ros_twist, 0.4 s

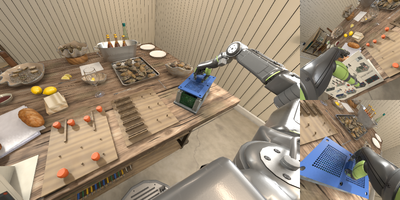R 479 -552 159, 0 1 -100, 92 38 0, 14, tips 15 28 124, 16 68 125, 6 45 63, -10 43 56, -22 41 51. L 353 412 324, 1 -1 -100, -100 0 -1, 96, tips 15 12 123, 21 -106 124, 4 -106 125, -13 -107 122, -28 -104 102. Base. Camera 94 -35 545, 64 -30 -71, -42 -91 0

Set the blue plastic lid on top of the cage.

right_twist: {linear: {x: 0.001, y: 0.002, z: -0.014}, angular: {x: -0.01, y: -0.02, z: 0.04}}
right_gripper: {position: 0.000}
right_thumb: {thumb_x: 0.003, thumb_y: 0.000, thumb_z: 0.000}
right_index: {index_x: 0.000, index_y: 0.000, index_z: 0.000}
right_middle: {middle_x: 0.000, middle_y: 0.000, middle_z: 0.000}
right_ring: {ring_x: 0.000, ring_y: 0.000, ring_z: 0.000}
right_little: {little_x: 0.000, little_y: 0.000, little_z: 0.000}
left_twist: {linear: {x: 0.000, y: 0.000, z: 0.000}, angular: {x: 0.00, y: 0.00, z: 0.00}}
left_gripper: {position: 0.096}
left_thumb: {thumb_x: 0.000, thumb_y: 0.000, thumb_z: 0.000}
left_index: {index_x: 0.000, index_y: 0.000, index_z: 0.000}
left_middle: {middle_x: 0.000, middle_y: 0.000, middle_z: 0.000}
left_ring: {ring_x: 0.000, ring_y: 0.000, ring_z: 0.000}
left_little: {little_x: 0.000, little_y: 0.000, little_z: 0.000}
cmd_vel: {linear: {x: 0.000, y: 0.000}, angular: {z: 0.000}}
